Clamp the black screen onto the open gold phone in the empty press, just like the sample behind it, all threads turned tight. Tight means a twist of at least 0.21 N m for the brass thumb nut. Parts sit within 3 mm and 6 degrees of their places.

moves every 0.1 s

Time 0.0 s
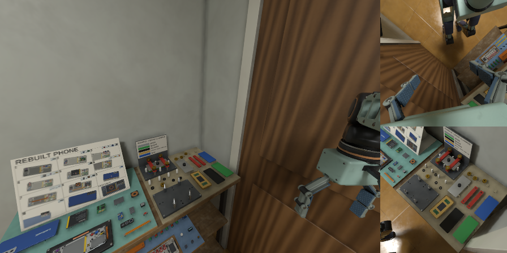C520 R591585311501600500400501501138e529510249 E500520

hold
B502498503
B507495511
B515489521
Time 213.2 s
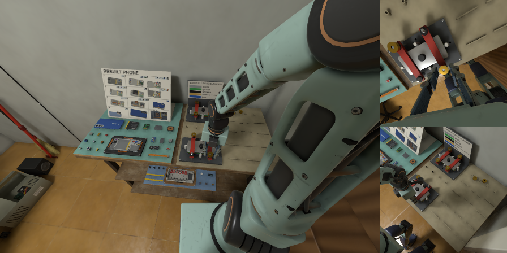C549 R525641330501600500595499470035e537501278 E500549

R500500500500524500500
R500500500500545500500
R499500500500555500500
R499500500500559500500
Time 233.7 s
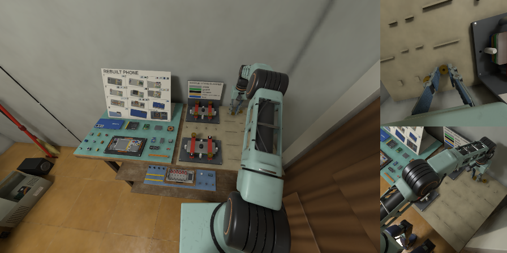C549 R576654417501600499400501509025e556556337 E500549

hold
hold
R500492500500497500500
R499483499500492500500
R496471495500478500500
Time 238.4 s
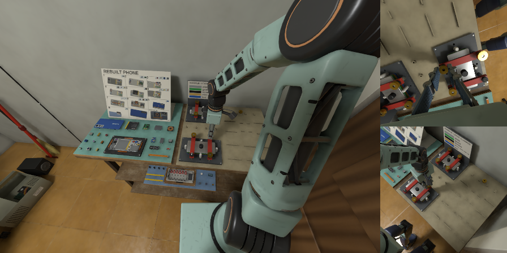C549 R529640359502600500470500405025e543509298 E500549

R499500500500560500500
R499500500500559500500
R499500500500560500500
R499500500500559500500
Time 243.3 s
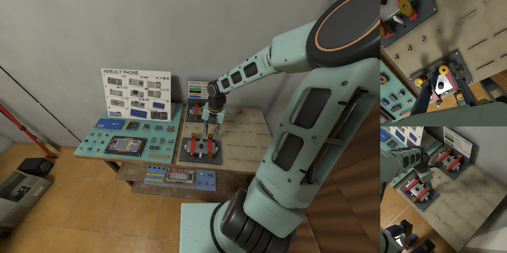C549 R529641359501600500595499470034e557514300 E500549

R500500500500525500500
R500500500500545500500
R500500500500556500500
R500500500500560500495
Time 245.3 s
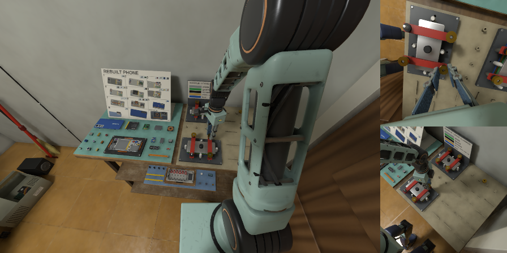C549 R528641359500600500474500597025e527509297 E500549

R500500500500559500500e491501500
R500500500500560500500
R500500500499558500500
R500500500499552500500
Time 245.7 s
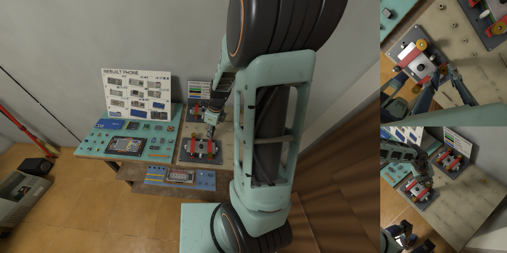C549 R528641359500600500559500581025e522509297 E500549

R500500500500540500500
R500500500500524500500
hold
hold
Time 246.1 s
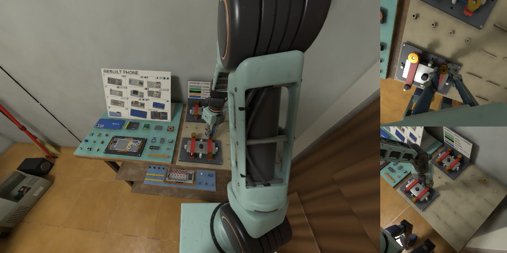C549 R528641359500600500585500553025e520509297 E500549

hold
R500500500500484500510
R500500500500466500500
R500500500500452500500
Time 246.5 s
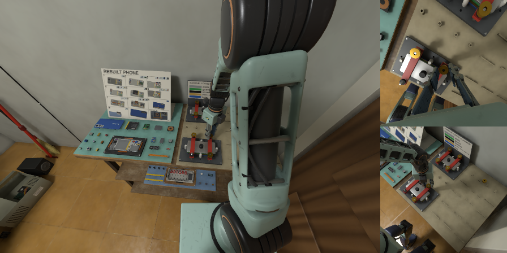C549 R528641359500600500570500572035e521509297 E500549

R500500500500444500500
R500500500500440500500
R500500500500441500500
R500500500500440500500
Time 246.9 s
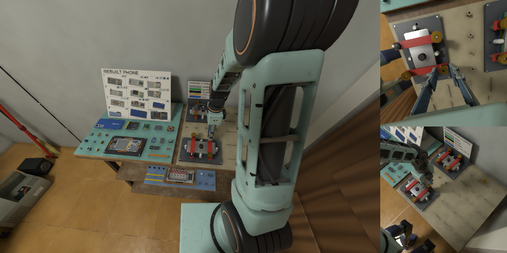C549 R528641359501600500492500600035e526509297 E500549

R500500500500440500500
R500500500500441501500
R500500500500440501500
R501500500500439500500
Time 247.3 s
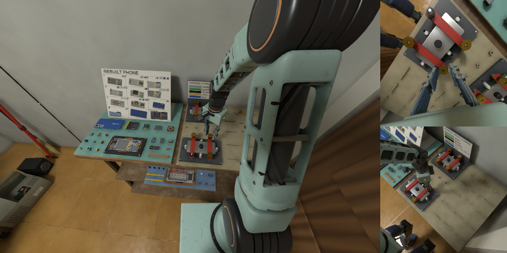C549 R528641359500600500417500556035e532509298 E500549

R500500500500440500500
R500500500500440500500
R500500500500440500500
R500500499500441500500
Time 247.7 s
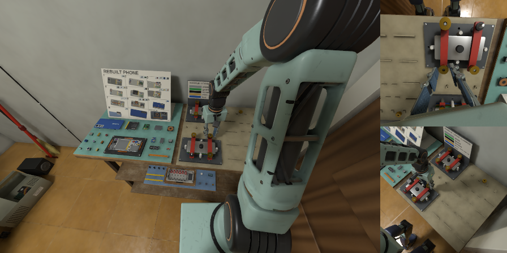C549 R529641359501600500405501470035e537509298 E500549

R500500500500441500500
R500500500500441500500
R500500500500440501500
R500500500500439501500e519504502
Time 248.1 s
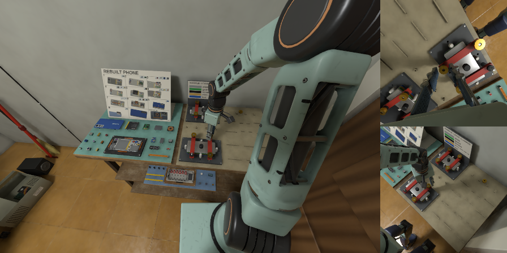C549 R529641359500600500464500407035e543509298 E500549

R500500500500441500500
R500500500500441500500
R500500500500441500500
R501500500500440500500
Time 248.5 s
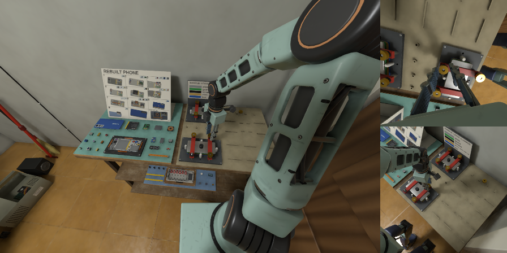C549 R529641359501600500540500408035e550511299 E500549

R500500500500442500500
R500501500500449500500
R500500500500462500486
R500500500500494501500
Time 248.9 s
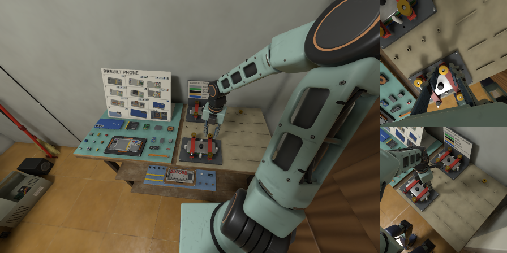C549 R529641359501600500595499470035e556513300 E500549

R500500500500524500500
R499500500500546500500
R500500500500556500500
R500500500500560500500
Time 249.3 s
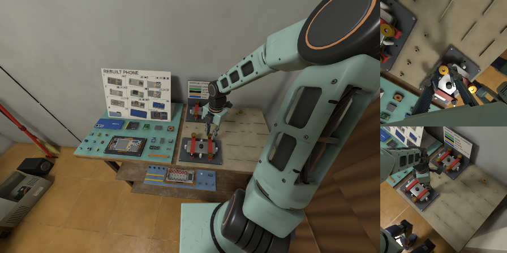C549 R529641359500600500572500431026e551512299 E500549

R500500500500560500493
R500500500500559500504
R500500500500560499500
R500500500499561499500
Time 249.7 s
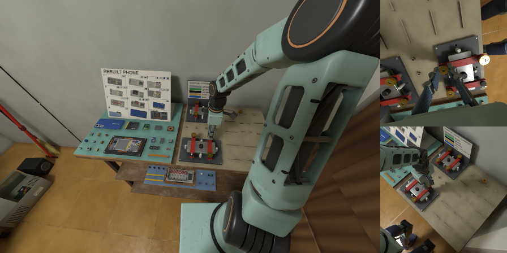C549 R529641359500600500480500402026e544510298 E500549

R500500500499559500500
R500500500500559500500
R500500500500560500500
R500500500500561500500
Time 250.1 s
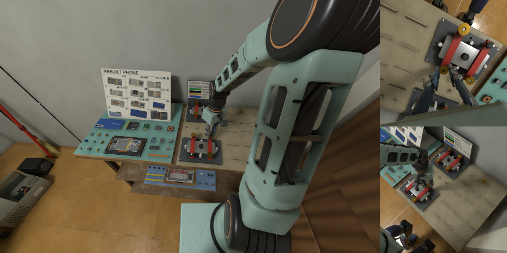C549 R529641359500600500417500444026e538509298 E500549

R500500500500560500500
R500500500500559500500
R500500500499560500500
R500500500499560500500e491500501
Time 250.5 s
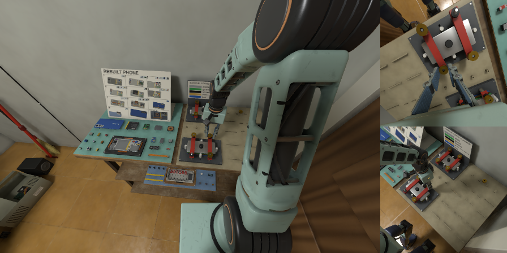C549 R529641359500600500405500530026e532509298 E500549

R500500500500560499500
R500500500500561499500
R500500500500560500500
R500500500500560500500
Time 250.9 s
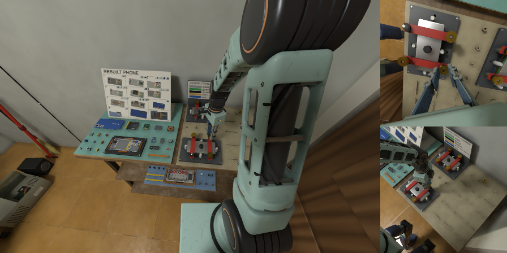C549 R528641359500600500474500597026e528509297 E500549

R500501500499560500500
R500501500499561500500
R500501500499558499500
R500500500500550499500
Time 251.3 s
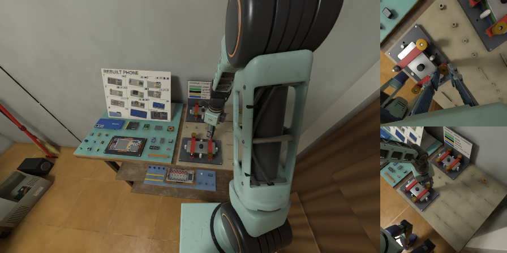C549 R528641359500600499558501581026e522509298 E500549

R500500500500541499500
R500500500500524500500
hold
hold
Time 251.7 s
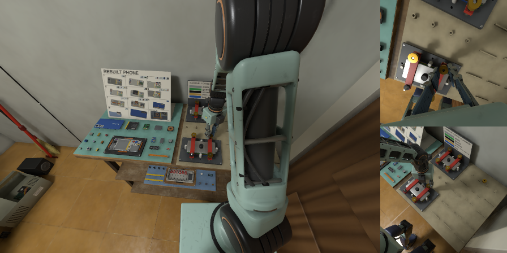C549 R528641359500600499585500553026e519510298 E500549

R500500500500484500510
R500500500500466500509
R500500500500452500500
R500500500500445500500
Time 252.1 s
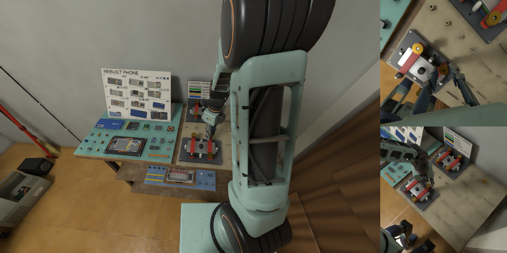C549 R528641359500600499555500584035e522509298 E500549

R500500500500441501500
R500500500500441501500
R501500500500440500500
R500500500500440500500
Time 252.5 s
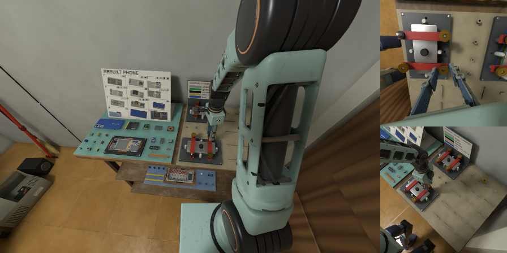C549 R528641359500600500480500598035e527509298 E500549

R500500500500441501500
R500500500500440501500
R500500500500440500500
R500500500500439500500
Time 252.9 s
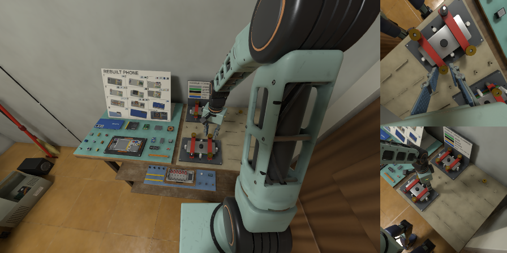C549 R528641359500600500412500547035e532509298 E500549

R500500500500440500500e517501500
R500500500500440501500
R500500500500441501500
R500500500500441500500
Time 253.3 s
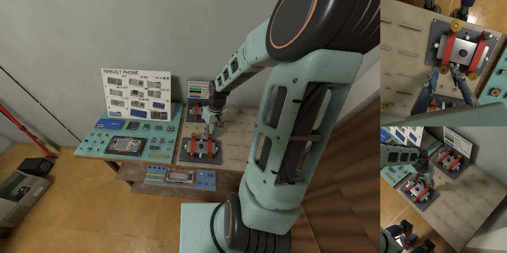C549 R529641359500600500408500460035e539509298 E500549

R500500499500440500500
R500500500500440500500
R500500500500440500500
R500500500500440500500
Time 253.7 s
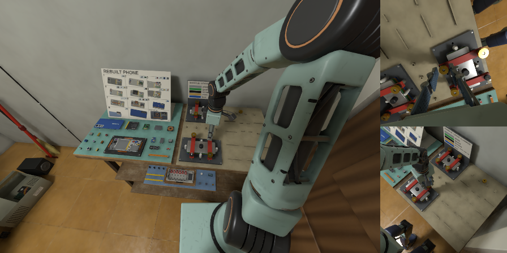C549 R529641359501600500485500401035e545510299 E500549

R500500500500441501500
R500500500500441501500
R501500500500441500500
R500501500500441500500
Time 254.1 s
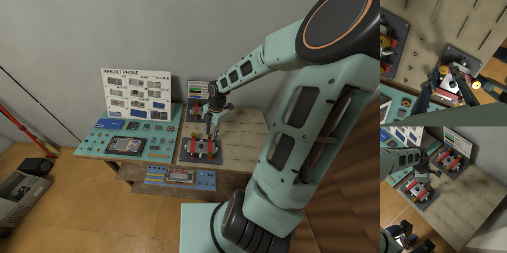C549 R529641359501600500568499427035e552512299 E500549

R500501500500450500500
R500500500500463501486
R500500500500492501500
R500500500500524500500
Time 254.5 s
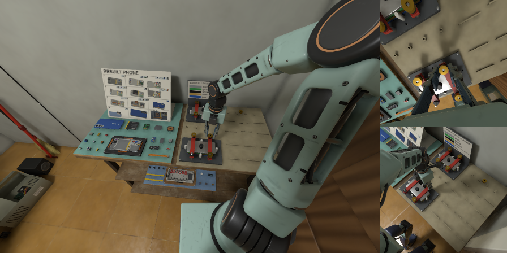C549 R529641359500600500596499470028e557514300 E500549

R500500500500545499500
R500500500500556499500
R500500500500559500493
R500500500500560500504
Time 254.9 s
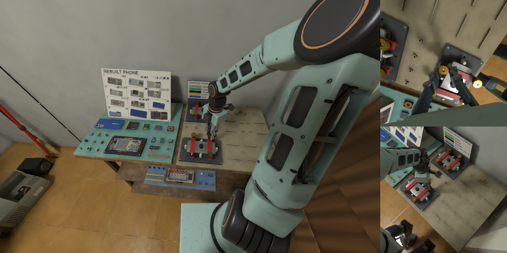C549 R529641359500600500546500411026e550511299 E500549

R500500500500560500500
R500500500500559499500
R500500500499560499500
R500500500499560500500
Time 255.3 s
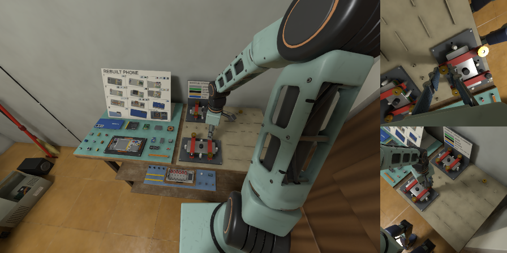C549 R529641359501600500459500409026e542510299 E500549

R500500500500560500500
R500500500500560500500
R500500500500560500500
R500500500500559500500
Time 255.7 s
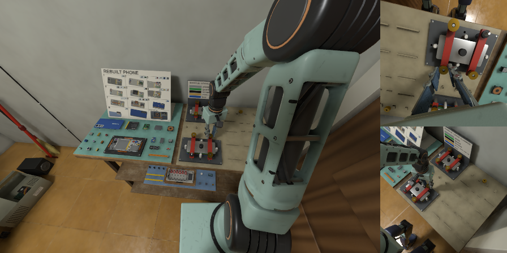C549 R529641359500600500407500464026e537509298 E500549

R500500500500560500500
R500500500499560500500
R500500500499560500500
R500500500500560499500
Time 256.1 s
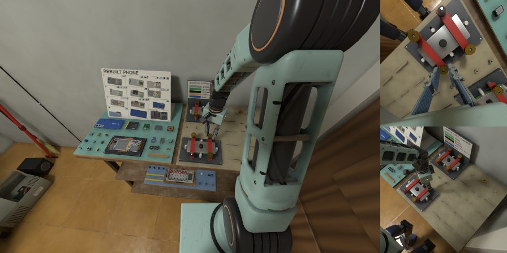C549 R528641359500600500420500560026e531509298 E500549

R500500500500560499500
R500500500500559500500e491500500
R500500500499560500500
R500500500499559500500
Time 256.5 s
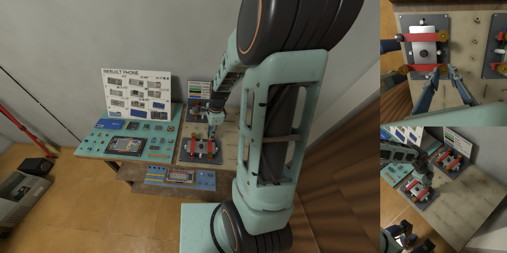C549 R528641359500600500497500600026e526509298 E500549

R500501500500559499500
R500501500500558499500
R500500500500551500500
R500500500500541500500
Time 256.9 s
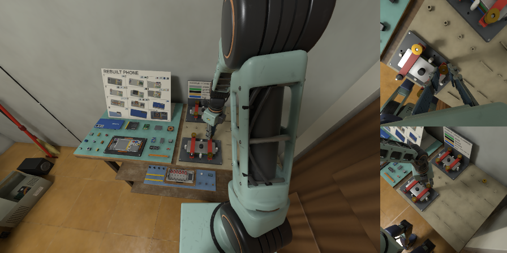C549 R528642359500600500572500570026e521510298 E500549

R500500500500524500500
hold
R500500500500501500500
hold
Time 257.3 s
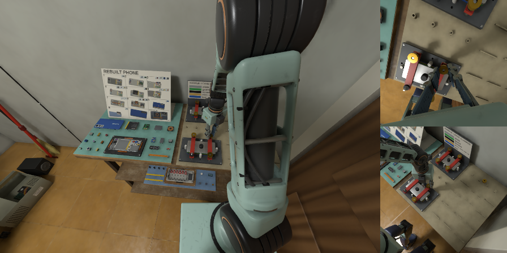C549 R528642359500600500585500553026e519510298 E500549

R500500500500499500510
R500500500500492500509
R500500500500481500500
R500500500500464500500
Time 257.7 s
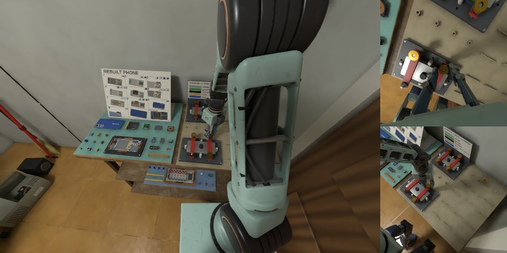C549 R528642359500600500580500560035e520510298 E500549

R501500500500449500500
R500500500500443500500
R500500500500442500500
R500500500500442500500
